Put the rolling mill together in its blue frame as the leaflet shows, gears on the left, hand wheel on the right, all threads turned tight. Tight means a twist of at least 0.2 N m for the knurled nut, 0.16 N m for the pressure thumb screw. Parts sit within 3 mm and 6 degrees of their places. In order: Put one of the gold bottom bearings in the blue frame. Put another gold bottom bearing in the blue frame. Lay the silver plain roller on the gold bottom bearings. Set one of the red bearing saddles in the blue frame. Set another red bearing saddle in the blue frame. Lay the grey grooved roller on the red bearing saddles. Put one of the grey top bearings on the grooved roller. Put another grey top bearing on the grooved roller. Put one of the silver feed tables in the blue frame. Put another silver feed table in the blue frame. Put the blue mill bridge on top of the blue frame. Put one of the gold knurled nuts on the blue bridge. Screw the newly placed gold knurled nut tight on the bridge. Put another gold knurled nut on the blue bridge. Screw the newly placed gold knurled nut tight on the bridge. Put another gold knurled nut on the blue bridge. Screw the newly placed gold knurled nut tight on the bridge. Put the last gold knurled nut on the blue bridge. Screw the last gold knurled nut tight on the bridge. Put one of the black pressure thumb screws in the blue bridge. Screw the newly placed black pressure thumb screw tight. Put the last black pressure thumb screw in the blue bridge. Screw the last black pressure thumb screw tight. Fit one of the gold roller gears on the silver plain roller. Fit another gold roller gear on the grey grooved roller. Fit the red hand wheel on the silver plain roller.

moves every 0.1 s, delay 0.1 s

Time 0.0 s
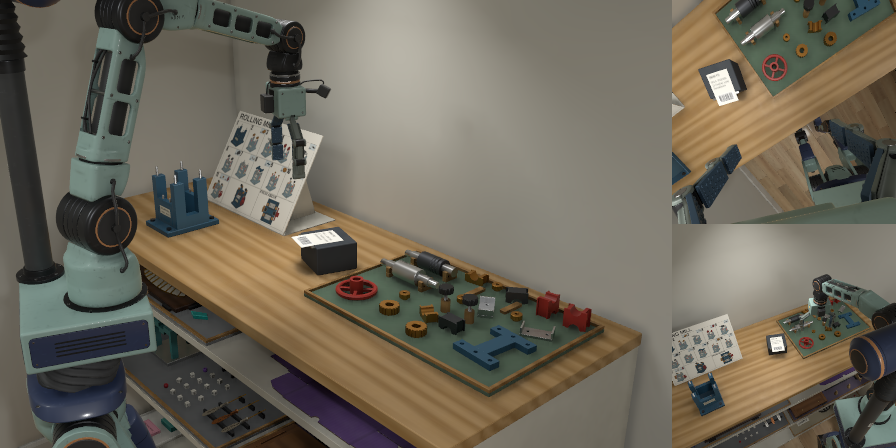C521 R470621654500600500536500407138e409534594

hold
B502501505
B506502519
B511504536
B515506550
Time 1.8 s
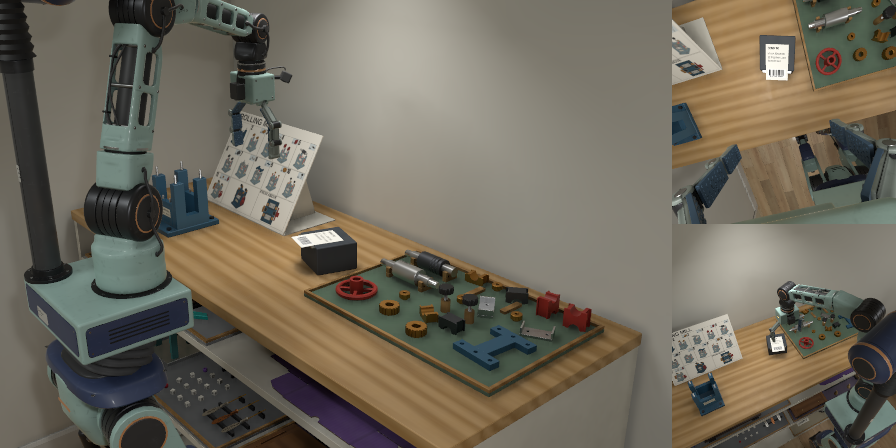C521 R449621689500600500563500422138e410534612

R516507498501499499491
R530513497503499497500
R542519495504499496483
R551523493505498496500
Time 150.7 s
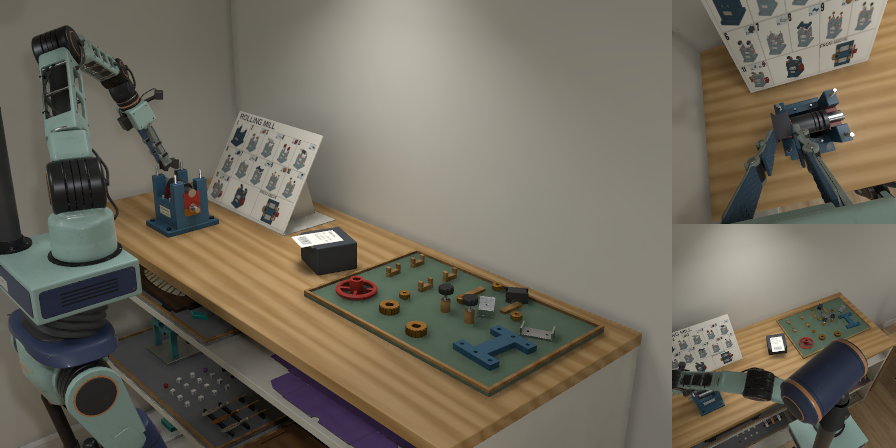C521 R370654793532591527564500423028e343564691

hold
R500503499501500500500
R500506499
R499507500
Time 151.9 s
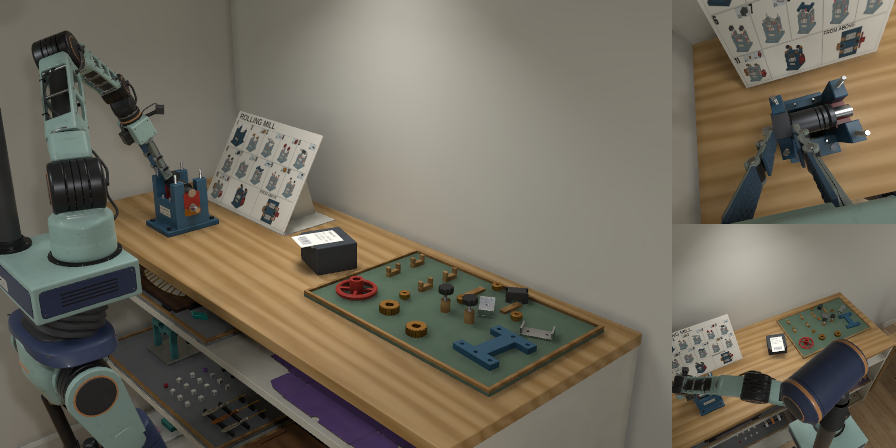C521 R370664793532590528564501423028e342567693

hold
R500501500500500500510
hold
hold
hold
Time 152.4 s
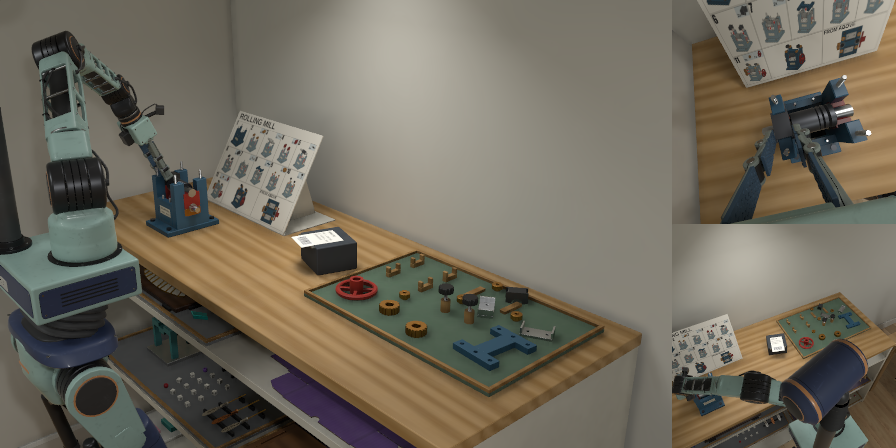C521 R370665793532590528564501423035e342567693

R499496499
R497490498
R493480494
R489470488
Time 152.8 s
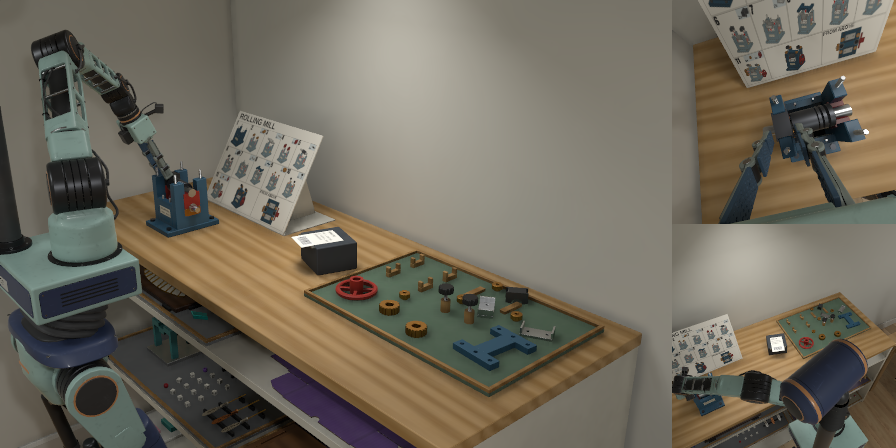C521 R369662792532590528564501423039e341564691

R488465479
R492468469
R497483466
R500502470500500500500
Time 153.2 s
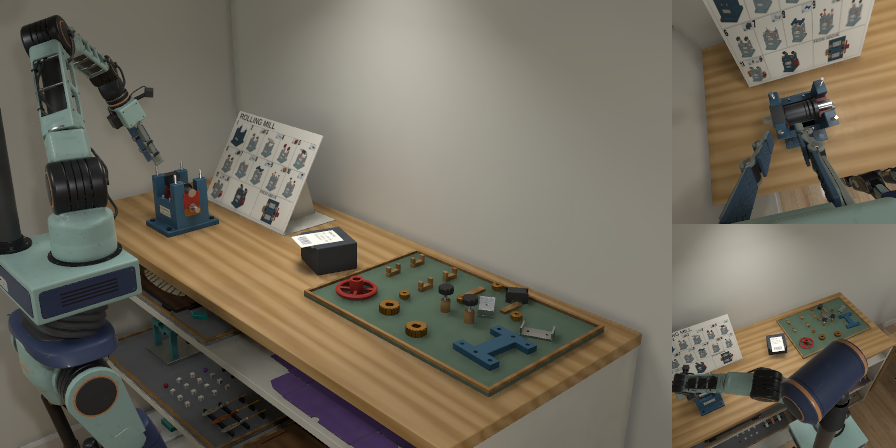C521 R365649783532590528564501423039e340555682

R502514481
R502514492
R501508499
R500504500
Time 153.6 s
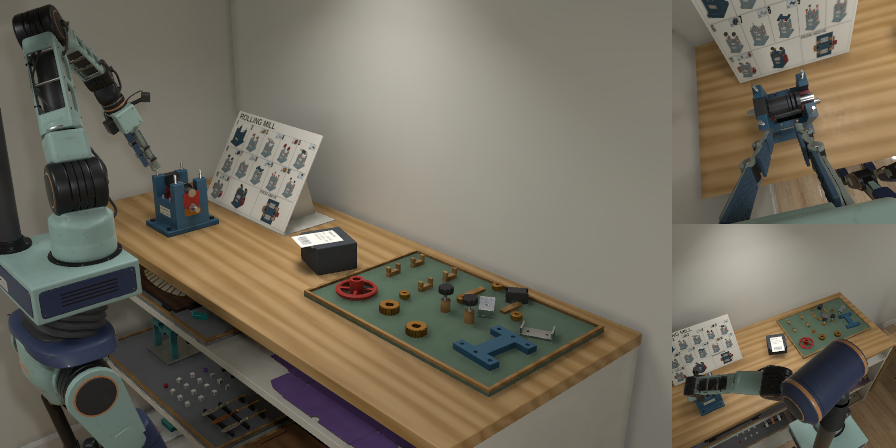C521 R366653774532590529564501423039e340551676

hold
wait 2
B500499500
B500495500
B500490500
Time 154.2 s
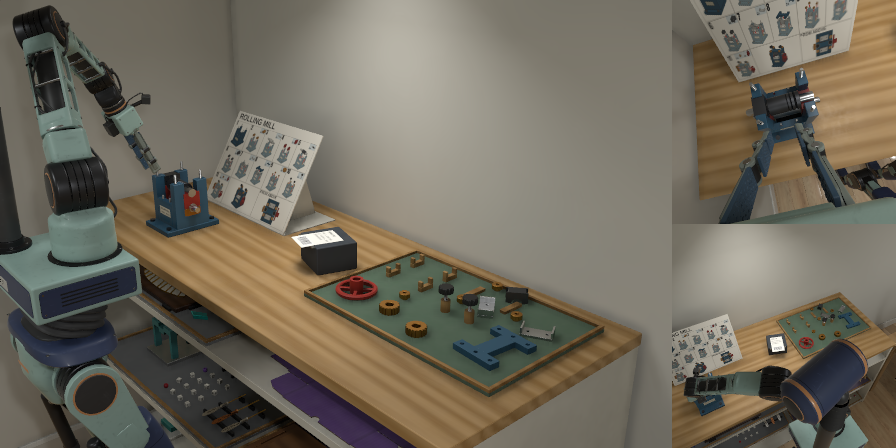C521 R366653774532590528564501423039e340551676

B500484500
B500479500
B500475500
B500472500
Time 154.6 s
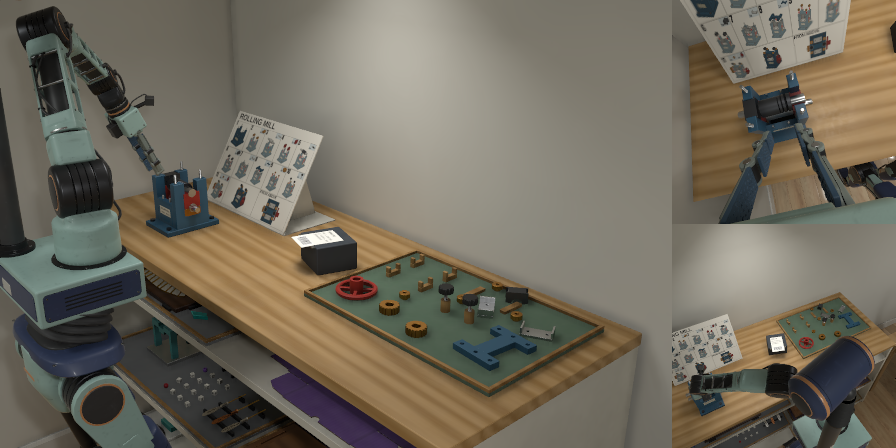C521 R371653768532590528564501423039e346551669

B501469500
B501467501
B500465501
B500464500
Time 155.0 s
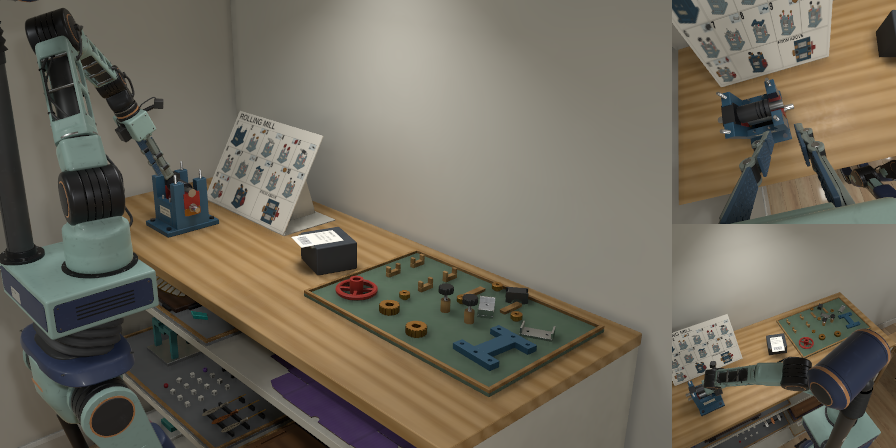C521 R380653758532590528564501423039e355551658

B500464500
B500466500
B500467500
B501470500
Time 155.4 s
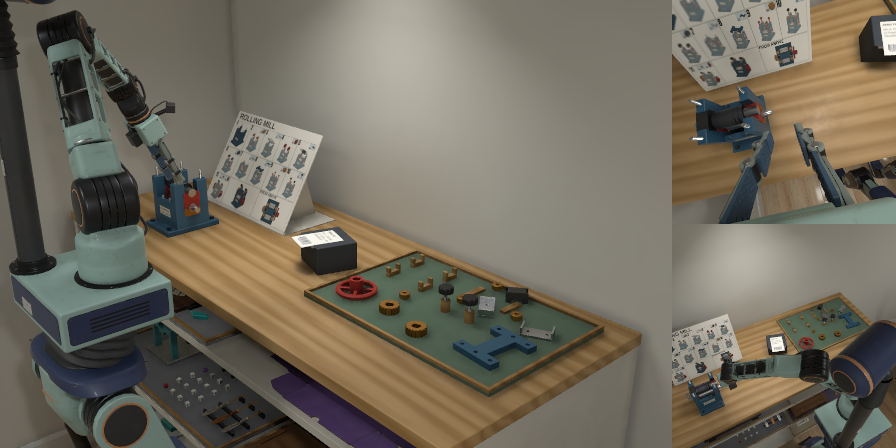C521 R389653746532590528564501423039e365551646

B501473500
B500477500
B500481500
B500486500
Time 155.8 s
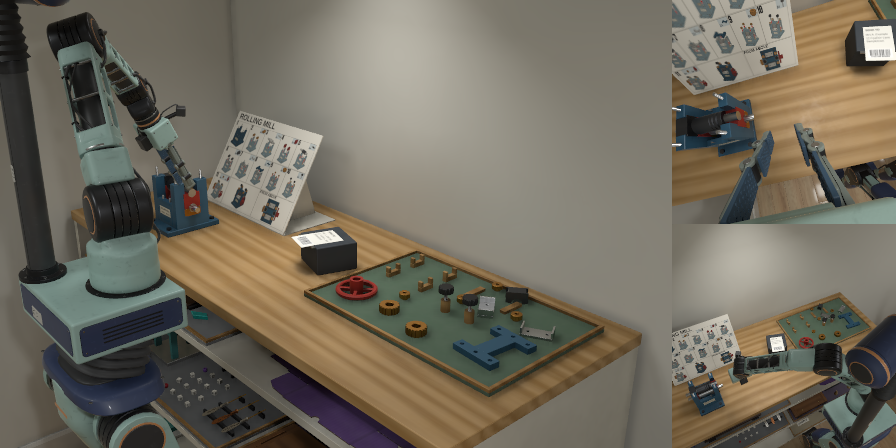C521 R396653738532590528564501423039e370551639

B500491500
hold
hold
hold
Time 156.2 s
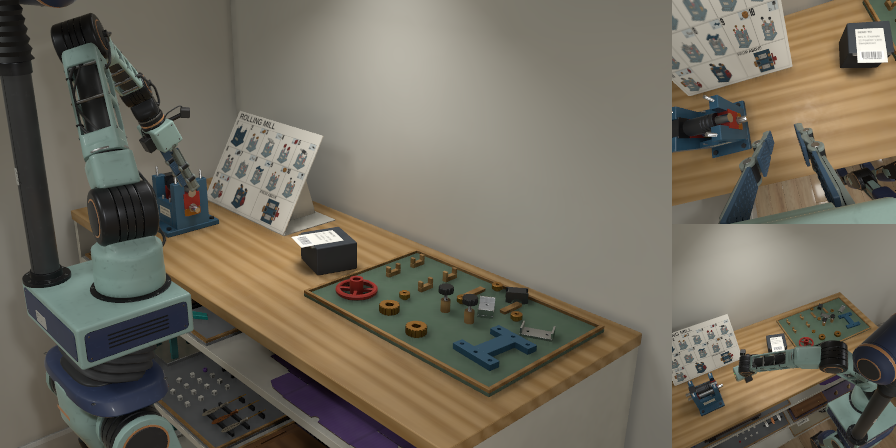C521 R399653734532590528564501423039e373551636

hold
hold
R508501497500501500500
R518502493500502500500
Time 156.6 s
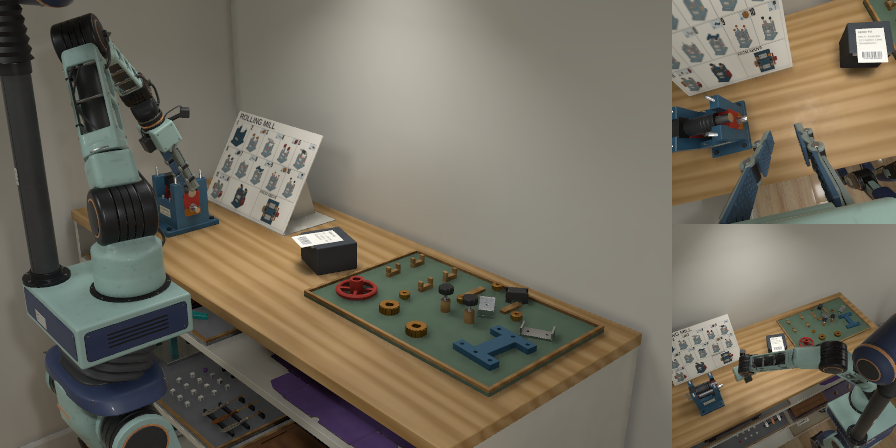C521 R399653734532590528564501423039e373551636

R533503486500505500500
R545505480499507500500
R553506477499507500500
R557506476499508500500
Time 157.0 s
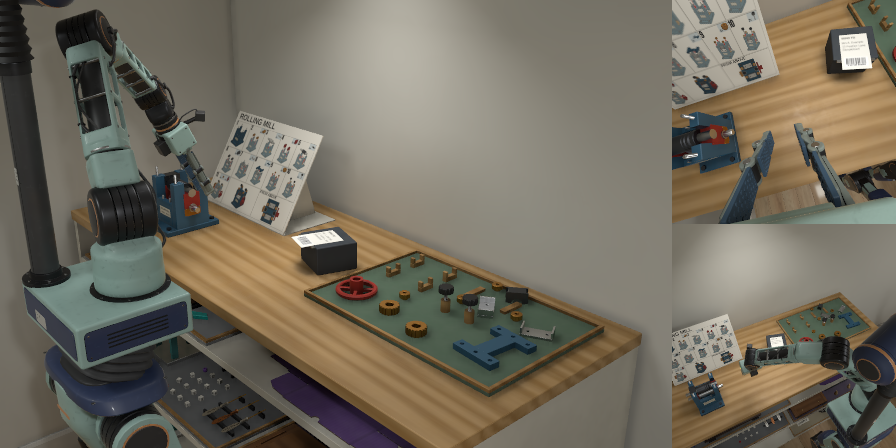C521 R415655728535590525558501418039e379548635

R558506475499508499500
R558506475499509499500
R559506475499509499500
R559506475499508499500
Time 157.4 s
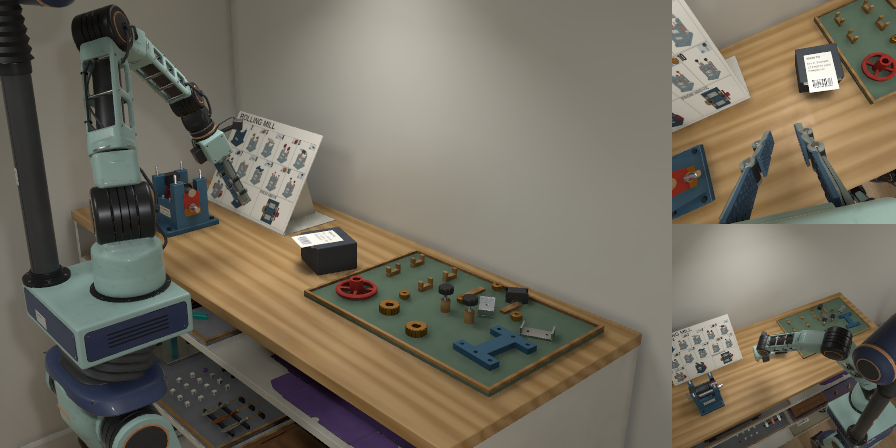C521 R441658717538590519547499412039e388547635

R557507475500508499500
R557506476500508499503
R559506475499509498500
R558506476500509498500
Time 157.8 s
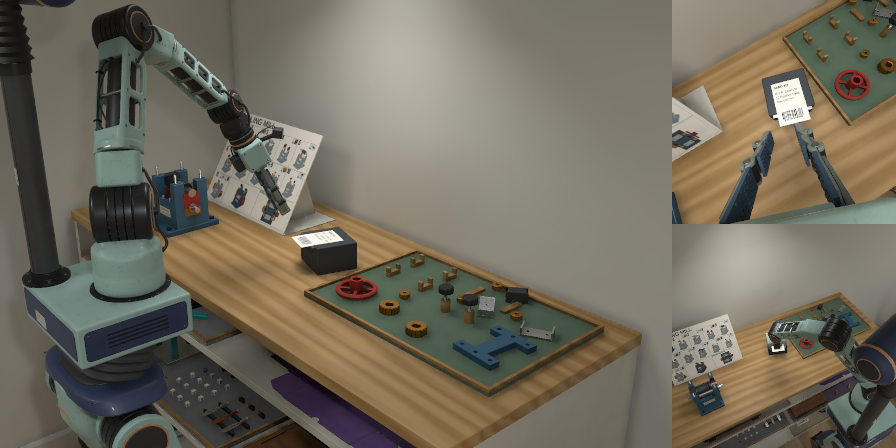C521 R467661706541590514536498407040e398548638

R558507475500508498500
R559506475500508498500
R558506475500508498500
R557506475500508498500
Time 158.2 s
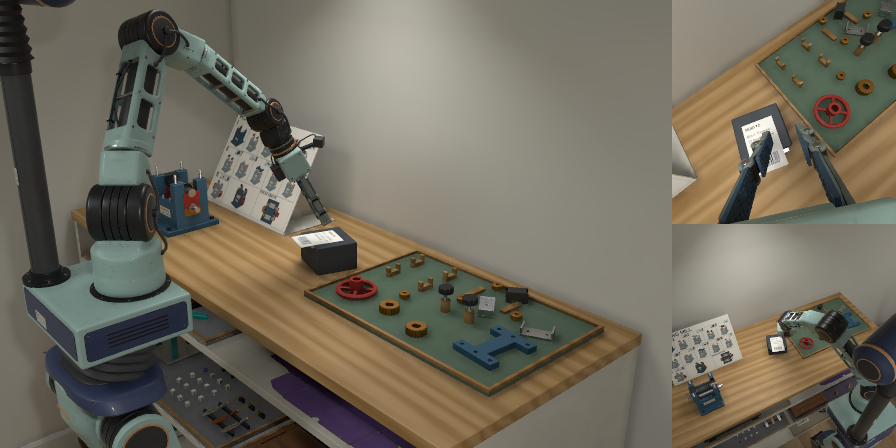C521 R493664695545589508523497403042e410552641

R558507475500508497500
R558507476500508497500
R559506475501508497500
R558506475501508497500
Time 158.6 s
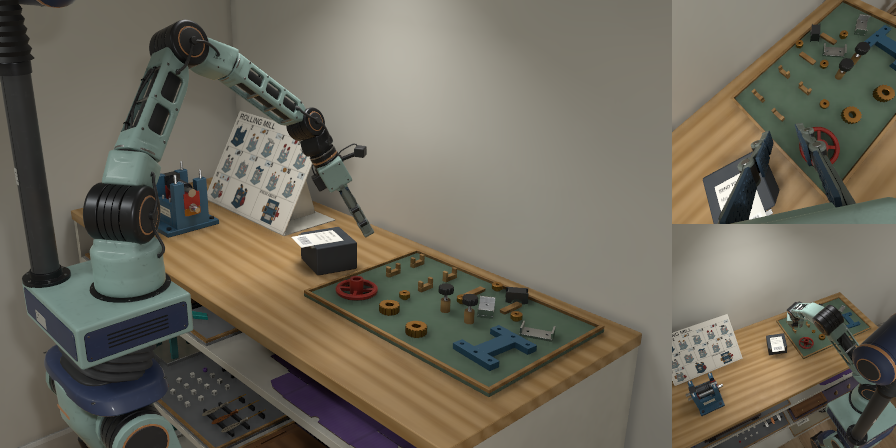C521 R519667684548588502511496401042e425558644

R557506475501508497500
R557507477501508497500
R557507476501507496500
R558506476501507496500
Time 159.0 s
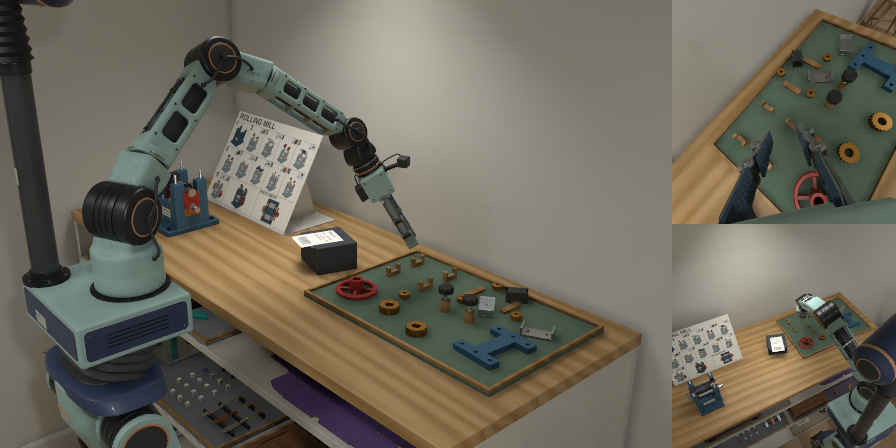C521 R541669674550586497499497400042e437565645

R559506476501508496500
R556506477501507496500
R549505480501506496500
R540504483501505497500
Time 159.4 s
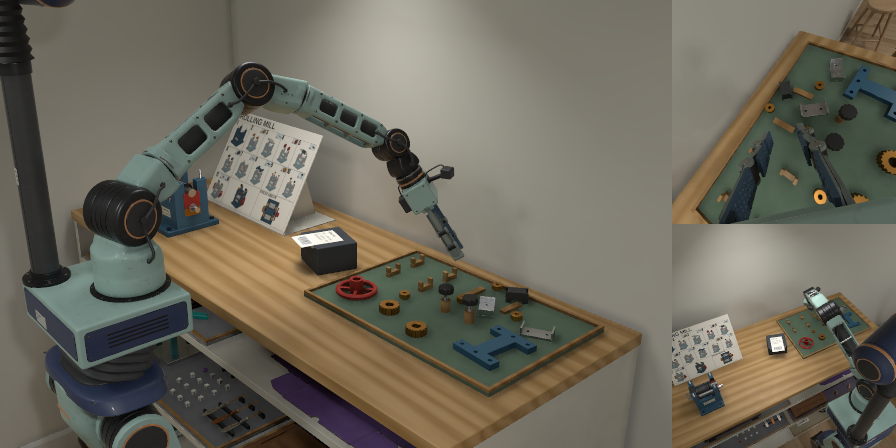C521 R567672664554584492488498401042e454578642

R529503488501504498500
R520502493501503498500
R512501497
R507501497
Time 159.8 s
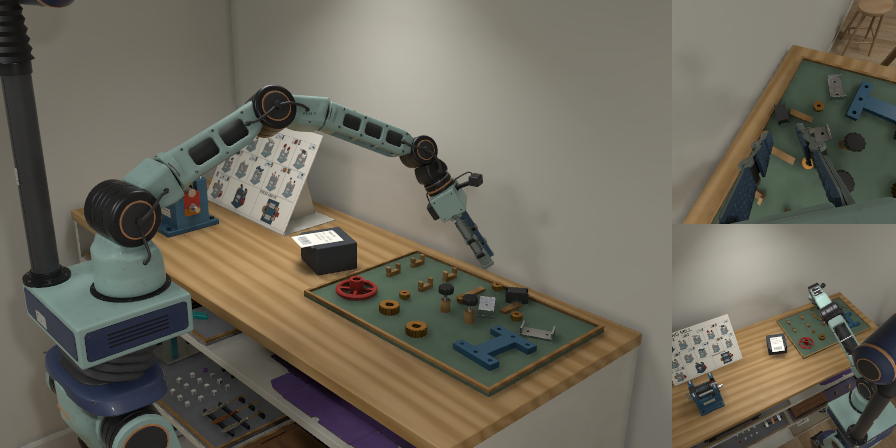C521 R581673657555583489481500402042e464589639

R503501499500500499500
hold
hold
R500499500
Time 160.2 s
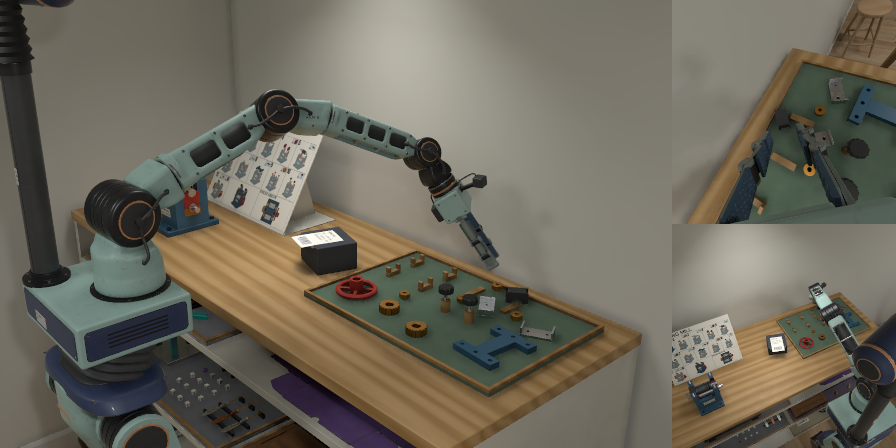C521 R582674657556582489481500402042e464589639

hold
hold
hold
R504507500
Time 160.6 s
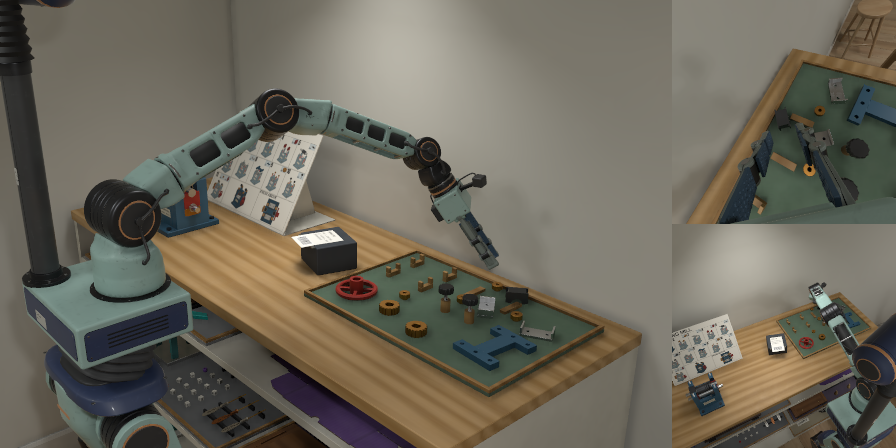C521 R582674657556582489481500402042e464589639

R509514499
R515523498500501500500
R519528497
R519528498
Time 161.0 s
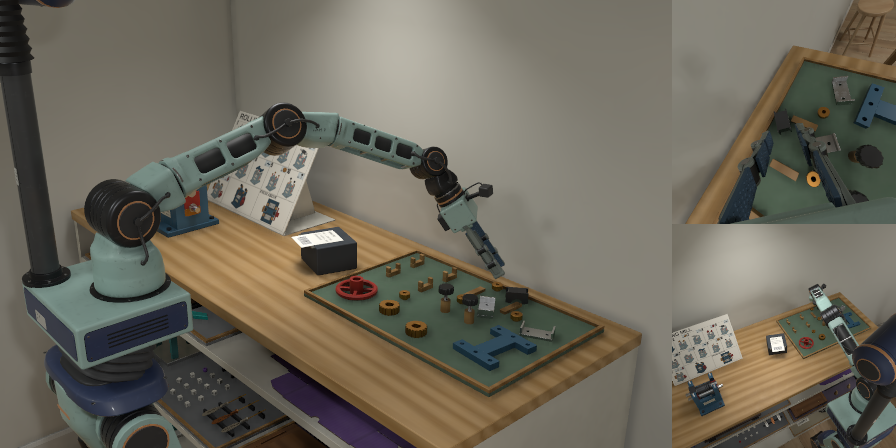C521 R588682656556582488480500402042e470601637

R516524498
R512518498
R509512499
R505506500
